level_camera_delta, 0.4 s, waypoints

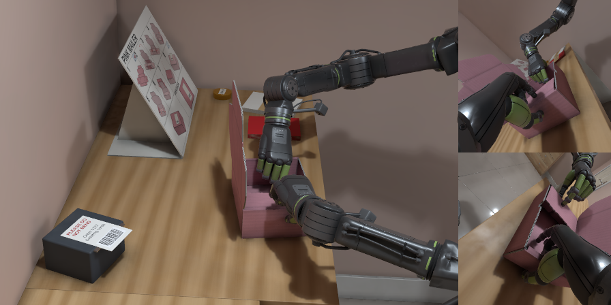R 128 856 1418, -16 99 0, 6 1 -100, 45, tips 15 9 124, 13 95 124, 6 44 73, -10 41 65, -21 39 58. L 144 804 1237, -23 81 54, 11 58 -81, 17, tips 14 -25 124, 15 -71 125, 6 -43 69, -10 -41 61, -21 -40 55. Base. Camera 872, 1 48 88, 100 -3 0

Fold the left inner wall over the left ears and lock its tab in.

R501512504504500499497t500501500i502493501m500500500r500500499l500500500 L499516500468500494484t501495499i501505499m500500501r500500501l500500501 B500500500
